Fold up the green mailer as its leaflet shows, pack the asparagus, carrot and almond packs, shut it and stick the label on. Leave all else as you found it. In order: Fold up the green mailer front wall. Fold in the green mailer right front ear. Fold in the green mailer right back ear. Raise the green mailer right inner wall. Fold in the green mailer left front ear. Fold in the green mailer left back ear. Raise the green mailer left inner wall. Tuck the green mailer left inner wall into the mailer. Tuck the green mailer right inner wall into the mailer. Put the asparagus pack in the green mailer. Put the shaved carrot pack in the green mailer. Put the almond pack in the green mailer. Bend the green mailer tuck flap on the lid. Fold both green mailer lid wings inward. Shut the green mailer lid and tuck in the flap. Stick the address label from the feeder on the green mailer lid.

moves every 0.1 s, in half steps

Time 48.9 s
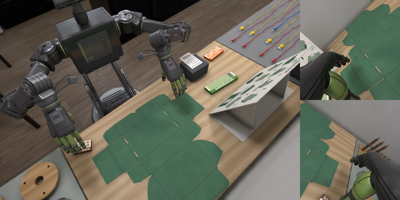C555 R418653319500600499550499414096t515488623i521606624m504606625r487607622l472604602e345649353 L509673384500600501450499587096t515512623i521394624m504394625r487393622l472396602e529657466

R499498502 L499498502
R499494502 L499494502
R499486502e500490500 L499488502e500490500
R499476502e500478500 L499476502e500478500
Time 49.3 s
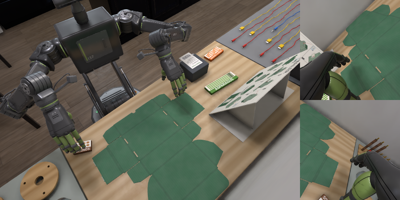C555 R418651319500600500550499414096t515488623i521606624m504606625r487607622l472604602e345648353 L509671384500600501450499587096t515512623i521394624m504394625r487393622l472396602e529656466

R499468502e500468500 L499468502e500468500
R499460502e502462501 L499460502e500464500
R499450502e503456499 L499450502e499456497
R501446503e504452500 L499446502e499452497
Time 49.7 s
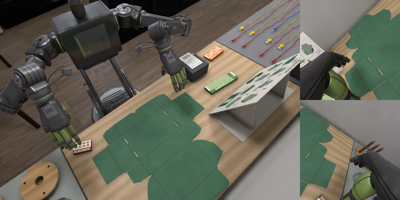C555 R418641319500600499550499414096t515488623i521606624m504606625r487607622l472604602e345640353 L509661384500600501450499587096t515512623i521394624m504394625r487393622l472396602e529648466

R501448503e503454499 L499450502e499454497
R499454502e500458500 L499454502e500458500
R499456502e500458500 L499454502e500458500
R499456502e500456500 L499454502e500458500
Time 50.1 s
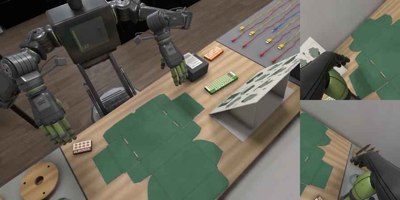C555 R418631319500600500550499414096t515488623i521606624m504606625r487607622l472604602e345629353 L509651384500600501450499587096t515512623i521394624m504394625r487393622l472396602e529638466

R498454503e500456500 L499456502e500456500
R498454503e500458500 L499456502e500458500
R499456502e500458500 L499454502e500458500
R499454502e500456500 L499452502e500456500
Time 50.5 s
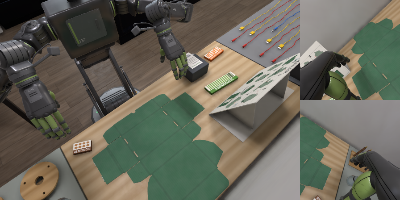C555 R418621319500600500550499414096t515488623i521606624m504606625r487607622l472604602e345620353 L509641384500600501450499587096t515512623i521394624m504394625r487393622l472396602e529628466

R499454502e500456500 L499454502e500456500
R499452502e500456500 L499454502e500456500
R499454502e500456500 L499454502e500456500
R499452502e502456501 L499452502e500456500
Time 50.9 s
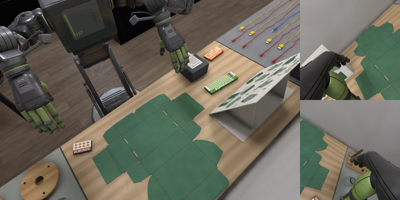C555 R418611319500600500550499414096t515488623i521606624m504606625r487607622l472604602e345609353 L509631384500600501450499587096t515512623i521394624m504394625r487393622l472396602e529618466

R498454503e500456500 L501454503e500456500
R498454503e500458500 L499456502e500458500
R499458502e500460500 L498458503e500458500
R499464502e500464500 L498464503e500462500
